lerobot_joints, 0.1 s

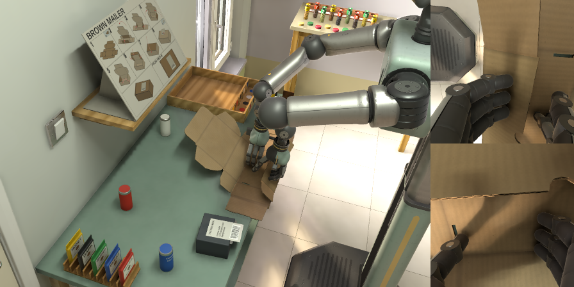R joints 67 13 -101 72 -67 -17 58, 509 -51 820, 1 1 -100, 0 100 1, 86, tips 0 -54 145, 23 52 146, 0 50 146, -23 50 146. L joints 79 15 -121 101 -58 -21 -7, 416 60 841, 8 0 -100, 100 -1 8, 55, tips 0 75 146, 23 3 139, 0 2 139, -23 4 140. Torso joints 864. Base. Camera 242 1343 2023, 24 -74 -63, -94 -34 4
{"right_j1.pos": 67.2, "right_j2.pos": 13.2, "right_j3.pos": -101.2, "right_j4.pos": 72.5, "right_j5.pos": -66.7, "right_j6.pos": -16.6, "right_j7.pos": 58.2, "right_grip.pos": 68, "right_thumb_x.pos": 0.0, "right_thumb_y.pos": -53.5, "right_thumb_z.pos": 145.2, "right_index_x.pos": 23.0, "right_index_y.pos": 52.1, "right_index_z.pos": 146.1, "right_middle_x.pos": 0.0, "right_middle_y.pos": 49.7, "right_middle_z.pos": 146.3, "right_ring_x.pos": -23.0, "right_ring_y.pos": 49.8, "right_ring_z.pos": 146.5, "left_j1.pos": 79.2, "left_j2.pos": 15.1, "left_j3.pos": -121.1, "left_j4.pos": 100.6, "left_j5.pos": -57.8, "left_j6.pos": -20.6, "left_j7.pos": -6.6, "left_grip.pos": 43, "left_thumb_x.pos": 0.0, "left_thumb_y.pos": 74.9, "left_thumb_z.pos": 145.5, "left_index_x.pos": 23.0, "left_index_y.pos": 3.3, "left_index_z.pos": 139.2, "left_middle_x.pos": 0.0, "left_middle_y.pos": 2.5, "left_middle_z.pos": 139.4, "left_ring_x.pos": -23.0, "left_ring_y.pos": 3.8, "left_ring_z.pos": 139.9, "t1.pos": 864.4, "forward.pos": 0.0, "left.pos": 0.0, "turn_left.pos": 0.0}

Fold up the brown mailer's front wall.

{"right_j1.pos": 65.9, "right_j2.pos": 12.8, "right_j3.pos": -102.2, "right_j4.pos": 71.0, "right_j5.pos": -65.2, "right_j6.pos": -16.7, "right_j7.pos": 56.7, "right_grip.pos": 65, "right_thumb_x.pos": 0.0, "right_thumb_y.pos": -50.2, "right_thumb_z.pos": 146.3, "right_index_x.pos": 23.0, "right_index_y.pos": 50.3, "right_index_z.pos": 146.5, "right_middle_x.pos": 0.0, "right_middle_y.pos": 50.7, "right_middle_z.pos": 146.6, "right_ring_x.pos": -23.0, "right_ring_y.pos": 50.3, "right_ring_z.pos": 146.6, "left_j1.pos": 78.8, "left_j2.pos": 14.6, "left_j3.pos": -121.3, "left_j4.pos": 99.3, "left_j5.pos": -57.7, "left_j6.pos": -20.4, "left_j7.pos": -7.0, "left_grip.pos": 44, "left_thumb_x.pos": 0.0, "left_thumb_y.pos": 74.2, "left_thumb_z.pos": 145.9, "left_index_x.pos": 23.0, "left_index_y.pos": -0.1, "left_index_z.pos": 139.8, "left_middle_x.pos": 0.0, "left_middle_y.pos": 1.6, "left_middle_z.pos": 139.7, "left_ring_x.pos": -23.0, "left_ring_y.pos": -4.1, "left_ring_z.pos": 141.6, "t1.pos": 863.0, "forward.pos": 0.1, "left.pos": 0.0, "turn_left.pos": 0.0}
